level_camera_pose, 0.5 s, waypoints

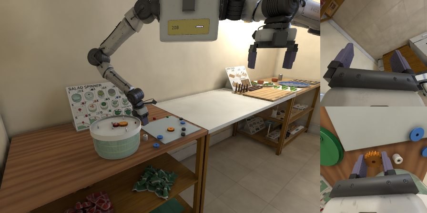R -107 418 951, 19 97 14, 60 -1 -80, 39. L 347 53 560, 0 100 0, 98 0 -18, 94. Base. Camera 498, 0 32 95, 100 1 0
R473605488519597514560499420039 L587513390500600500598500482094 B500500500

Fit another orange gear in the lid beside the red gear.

R469579481516598513566499425029
